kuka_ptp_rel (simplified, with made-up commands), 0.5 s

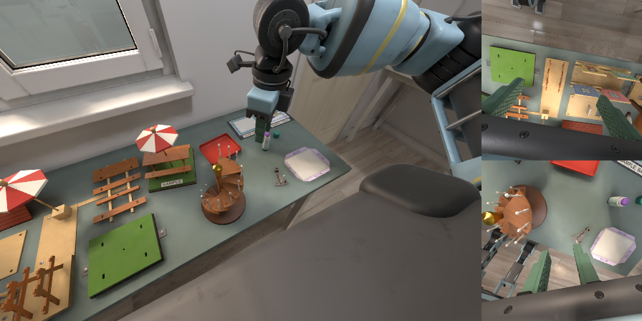R joints 130 50 -88 117 -77 97 29, 438 -214 247, 1 0 -100, 64 -77 0, 34. L joints 40 113 5 130 119 -88 38, 324 389 291, 0 0 -100, 0 100 0, 110. Torso joints 404. Base. Head -26 51. Camera 183 -33 522, 56 -27 -78, -43 -90 0

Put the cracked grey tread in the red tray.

R: PTP_REL {A1 -3.75, A2 6.74, A3 -0.17, A4 -0.18, A5 -3.75, A6 -0.27, A7 -49.33}
L: PTP_REL {A1 -0.23, A2 -0.03, A3 -0.03, A4 0.06, A5 -0.13, A6 0.14, A7 0.05}
SET_torso({t1 1.0})
